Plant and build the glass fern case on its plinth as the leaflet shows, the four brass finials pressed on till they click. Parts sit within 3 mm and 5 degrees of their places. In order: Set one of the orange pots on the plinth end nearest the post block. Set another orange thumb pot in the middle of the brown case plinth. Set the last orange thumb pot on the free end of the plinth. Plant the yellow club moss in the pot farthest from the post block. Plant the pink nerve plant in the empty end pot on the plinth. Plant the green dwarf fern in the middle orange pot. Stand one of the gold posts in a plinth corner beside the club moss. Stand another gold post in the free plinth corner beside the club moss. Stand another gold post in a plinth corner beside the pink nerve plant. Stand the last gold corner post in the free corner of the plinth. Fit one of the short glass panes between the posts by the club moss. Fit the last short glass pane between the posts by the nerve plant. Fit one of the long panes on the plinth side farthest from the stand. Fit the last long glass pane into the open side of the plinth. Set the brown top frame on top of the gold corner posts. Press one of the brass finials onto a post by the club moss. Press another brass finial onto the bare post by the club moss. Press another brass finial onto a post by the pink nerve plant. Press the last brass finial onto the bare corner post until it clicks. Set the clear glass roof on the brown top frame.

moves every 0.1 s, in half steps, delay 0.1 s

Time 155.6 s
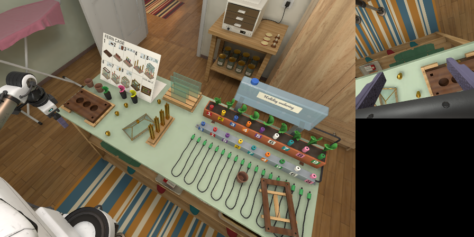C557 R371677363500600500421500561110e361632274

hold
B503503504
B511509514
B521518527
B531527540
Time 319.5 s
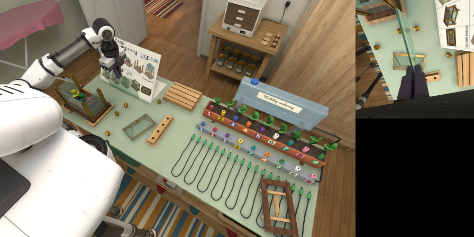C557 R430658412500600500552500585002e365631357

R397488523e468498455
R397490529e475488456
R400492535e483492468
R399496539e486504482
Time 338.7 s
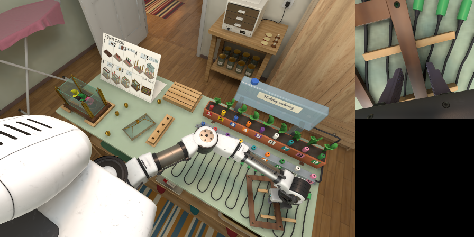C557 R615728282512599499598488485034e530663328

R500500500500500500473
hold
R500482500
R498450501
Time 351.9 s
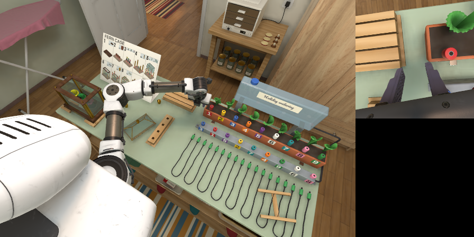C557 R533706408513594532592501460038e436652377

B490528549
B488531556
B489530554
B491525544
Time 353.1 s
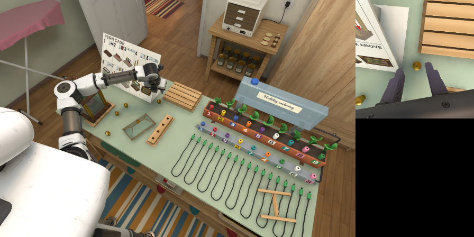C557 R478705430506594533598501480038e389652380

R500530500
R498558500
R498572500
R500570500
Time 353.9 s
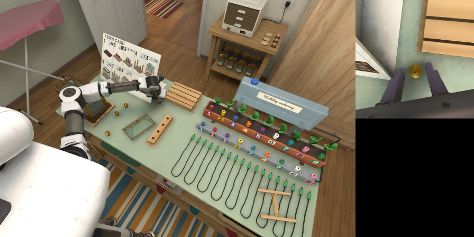C557 R478727430506594533598501480038e389663380

R500516500
hold
hold
hold
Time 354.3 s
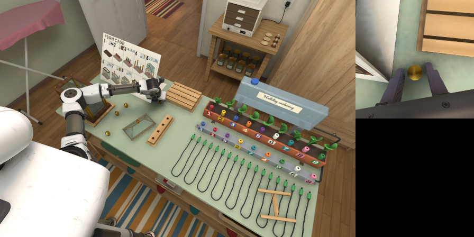C557 R478729430506594533598501480038e389664380

R500498500500500500462
hold
hold
hold
hold
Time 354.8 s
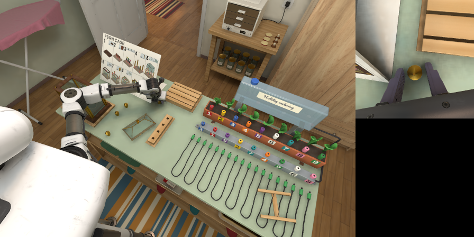C557 R478729430506594533598501479025e389664380

hold
R500496500
R498468500
R494434499500498500500
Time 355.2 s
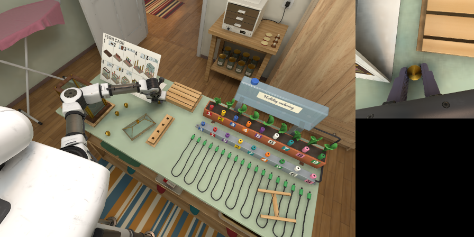C557 R478724430506594533598501480024e389663380

R482408499500494500500
R465404498500492500500e478448487
R439418498500486500500e456452477
R415436498500478500500e442462469
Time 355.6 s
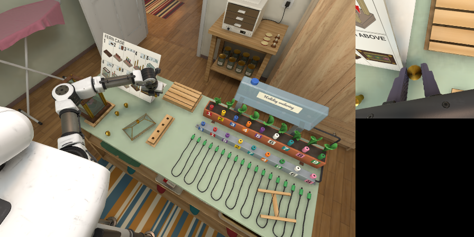C557 R468706429504594534599501488024e383653377

R400450498500474500500e435472464
R396456499500474500500e435476460
R394460499498472500500e434480456
R394462497498472500500e440476453
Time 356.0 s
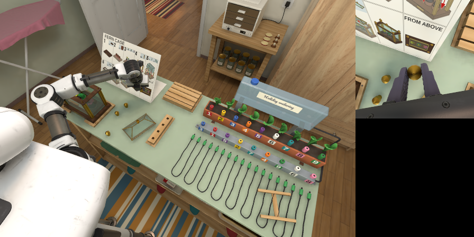C557 R449698429498594534600500506024e369648369

R394460497500474500500
R396460497500474502500
R396458497500472502500
R396460497500472500500e455478448
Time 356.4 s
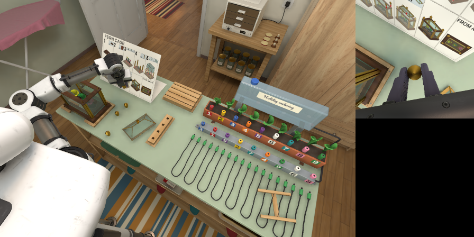C557 R426689428491594533597501525024e357644358

R394460497500474500500
R392462497500474500500
R392470497500472500500e466486451
R392480495500472500500
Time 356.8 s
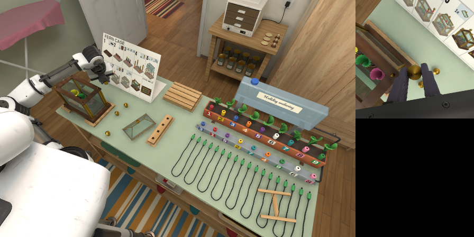C557 R400681427484594530589500546024e348641347

R388488496500472502500
R388496496500470502500e473500456
R388500496500470500500e475500457
R388498496500472500500e477500459
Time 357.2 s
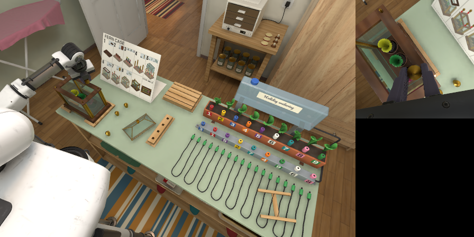C557 R380680426478594527578500562024e342641337

R388498496500472500500e480504465
R388500494500470502500e485502470
R388502494500470502500e488502474
R392500495500472500500e491500479
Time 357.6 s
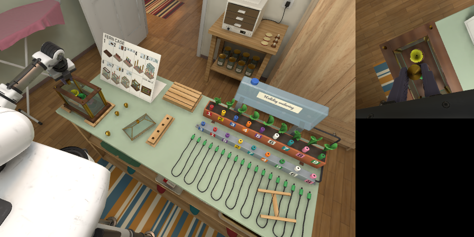C557 R356680425473594522563500578024e338641330

R408502497500478500500
R433504497500484500500
R463504498500490502500
hold
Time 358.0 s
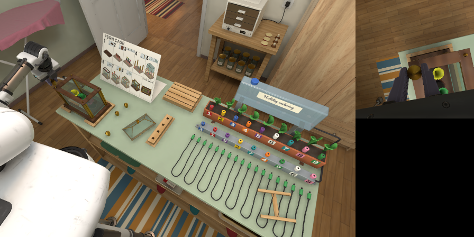C557 R341681425471594518553500585024e337642327

R500500500
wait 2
R502502500
R502506500
R502516500
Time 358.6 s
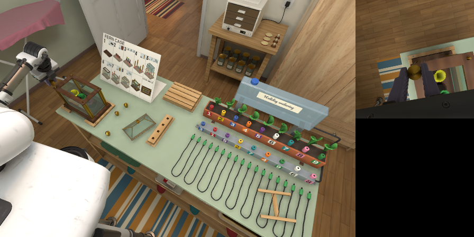C557 R341681425470594518552500585024e337643327

R500522500
R500524500
R500522500
R500514500
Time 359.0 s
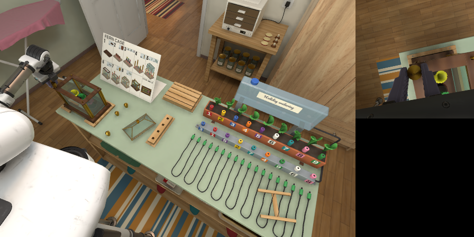C557 R341686424470594518552501585024e336645327

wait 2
R500506500
R500508500
R498512502
R498516502e500500500
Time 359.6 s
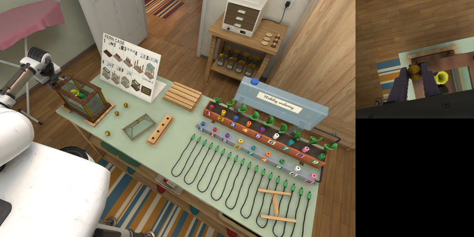C557 R341686425470594518552500585024e336646327

hold
hold
R498512500
R500506500
R500502500
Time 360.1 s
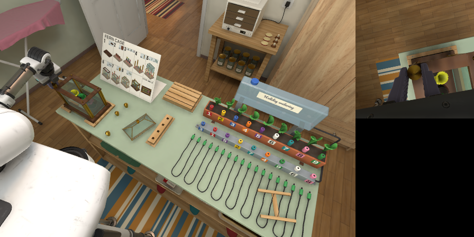C557 R341686424470594518552500585024e336645327

R500498500
hold
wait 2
R500506500
R498514500
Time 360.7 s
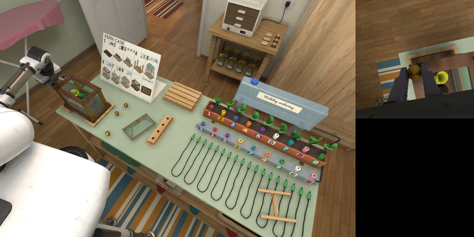C557 R341686424470594518552500585024e336645327

R498520500
R496526503
hold
hold
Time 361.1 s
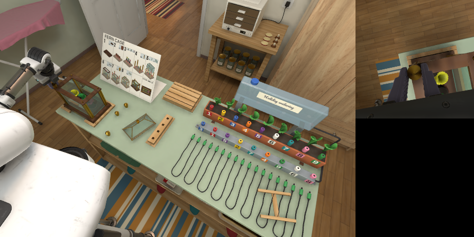C557 R340686425469593519552500585024e336645327

R498518500
R500510500
R500504500
R502500500
R502498500
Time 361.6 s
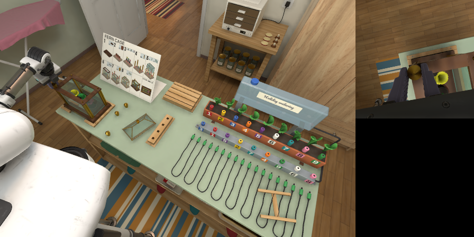C557 R341686424470594518552500585024e336645327

hold
R500498500
hold
R500496500
R500484500
R500474500
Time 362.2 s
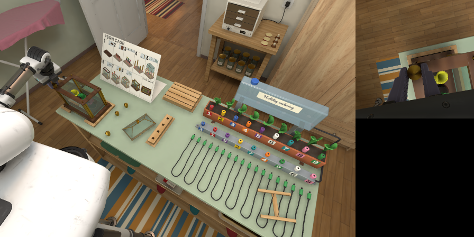C557 R341685424470594518552500585024e336645327

R500478500
hold
R500500500
hold
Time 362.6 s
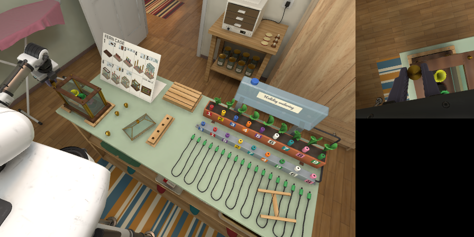C557 R341682424470594518552500585024e337643327

hold
R500504500
R498506500e500498498
R498512500e500498498
R500514500
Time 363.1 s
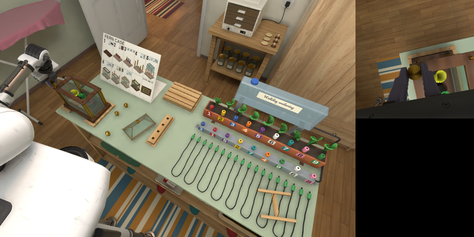C557 R340683424470594518552501585024e337643327

R502518500
R500518500
hold
hold
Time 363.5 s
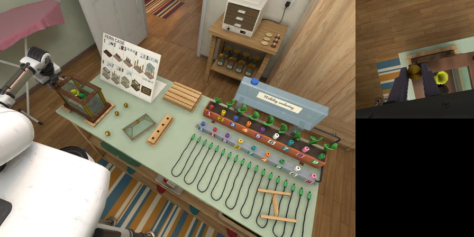C557 R341686424470594518552500585024e336645327

R498508500
R498512500
R498520502
R496524503
R496526503
hold
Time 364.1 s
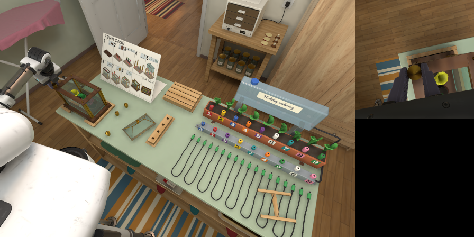C557 R340686425470593519552500585024e336645327

R498518500
R500510500
R500504500
R500500500
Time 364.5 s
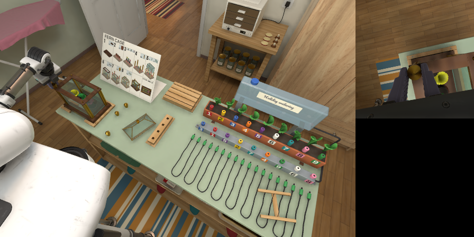C557 R340686425470594518552500585024e336645327

R500498500
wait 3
R500502500
R500506500
hold
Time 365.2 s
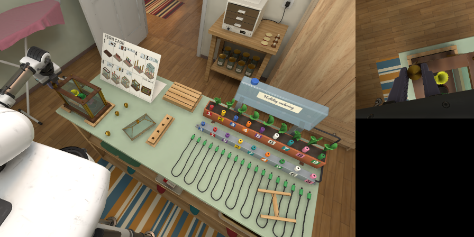C557 R340686425470594518552500585024e336645327

hold
R500512500
R498518502
R496526503
R496532503
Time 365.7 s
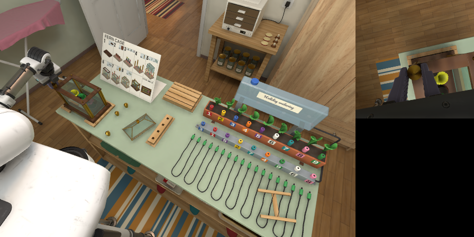C557 R340686425470593519552500585024e336646327

hold
R496530503
Re498508500
hold
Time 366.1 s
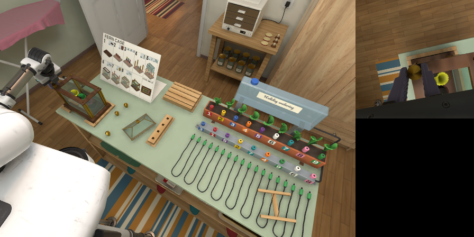C557 R340687425469593519552500585024e336646327

R498520500
R500510500
R502502500
R502496498
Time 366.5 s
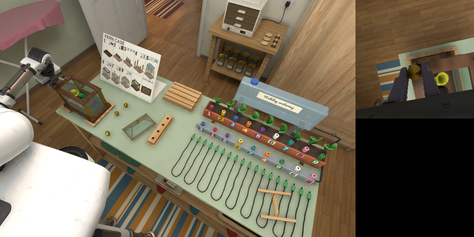C557 R340687425470593519552500585024e336645327

R502494498
hold
hold
hold
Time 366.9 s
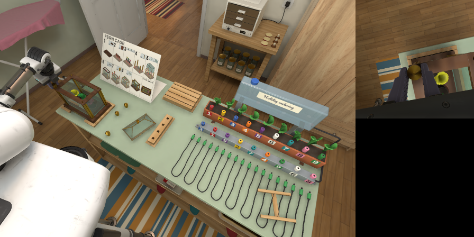C557 R340686425470594518552500585024e336645327

R502500500
R502502500
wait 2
R500500500500500498514
hold
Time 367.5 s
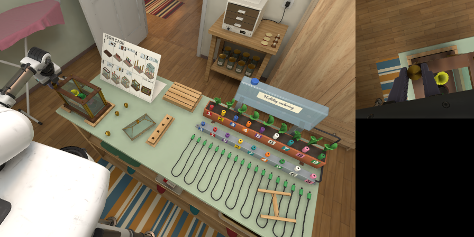C557 R341687425470594518552500585024e336646327

hold
hold
hold
hold
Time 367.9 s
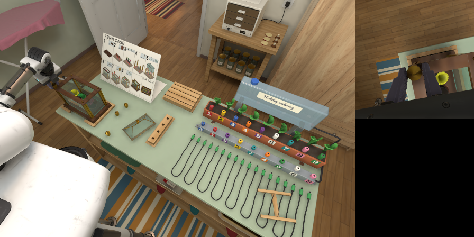C557 R341687425470594518552500585038e336646327

R502496498
R509470492e506476499
R520444485498500498500
R545442466495500495500
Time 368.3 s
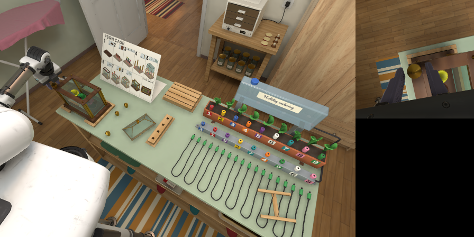C557 R343681423471594517552500585038e337642327

R569460448494500491500
R581486438494500489500e494490477
R584506434492500489500e492496477
R588516433492500489500e493502481
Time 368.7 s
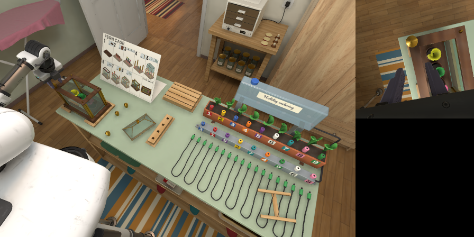C557 R356676413477596514553500585038e336639322

R590518433492500487500e493508485
R590518433492500487500e496502486
R588518433492498487500e501478482
R587528435492498489500e501478484
